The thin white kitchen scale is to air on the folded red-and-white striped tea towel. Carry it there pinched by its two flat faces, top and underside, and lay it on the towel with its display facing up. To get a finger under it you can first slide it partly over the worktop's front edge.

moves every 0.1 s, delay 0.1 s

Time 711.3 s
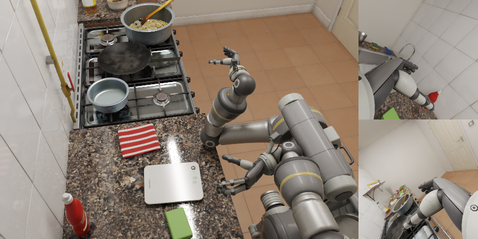C548 R538696500424516563563497577080t513490603i518589604m503590605r489590602l476588586e533766456 L530694367403511523523504597081t513510603i518411604m503410605r489410602l476412586e579677305

hold
R496493498503500501500e498499492
R489481495508501501500e496497485
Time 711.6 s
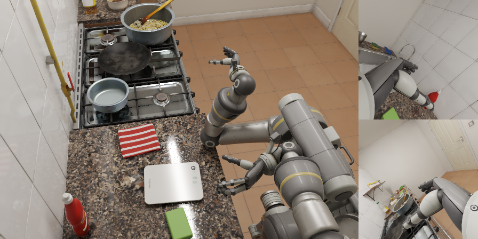C548 R537693499424513563563495577080t513490603i518589604m503590605r489590602l476588586e533766455 L530694367403511523523504597081t513510603i518411604m503410605r489410602l476412586e579678305

R481469491513501502500e497496492
R476462489517501502500
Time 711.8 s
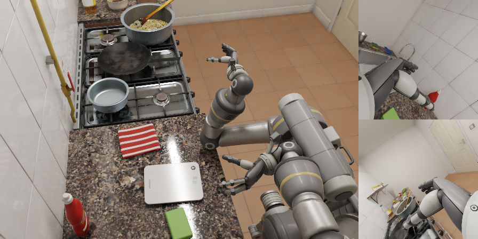C548 R534688498424508565564490576080t513490603i518589604m503590605r489590602l476588586e532764453 L530694367403511523523504597081t513510603i518411604m503410605r489410602l476412586e579677305

R475458489519501503500
R474457489519501503500
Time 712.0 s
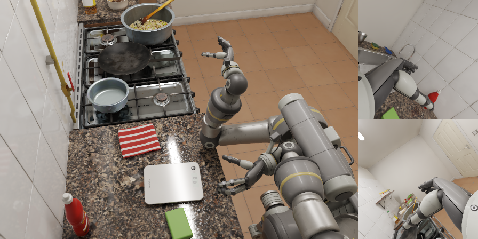C548 R528678496425497566565480573080t513490603i518589604m503590605r489590602l476588586e532763455 L530694367403511523523504597081t513510603i518411604m503410605r489410602l476412586e579677305

R473457488519501503500
R474458489519501503500
